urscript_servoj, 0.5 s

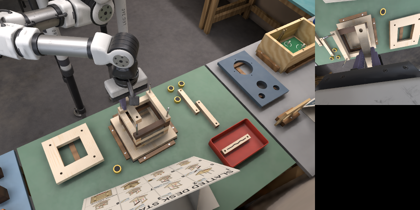R joints 76 102 -76 126 -72 93 52, 604 -71 235, 0 0 -100, -1 -100 0, 19. Torso joints 660. Base. Camera 980 -242 841, -45 34 -83, 53 84 6
servoj([1.3326, 1.7883, -1.3336, 2.2009, -1.2537, 1.6295, 0.9129])
rq_move(210)
set_torso([0.660])
set_base([0.000, 0.000, 0.0000])

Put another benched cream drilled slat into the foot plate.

servoj([1.3346, 1.7815, -1.3495, 2.2073, -1.2695, 1.6218, 0.9124])
rq_move(254)
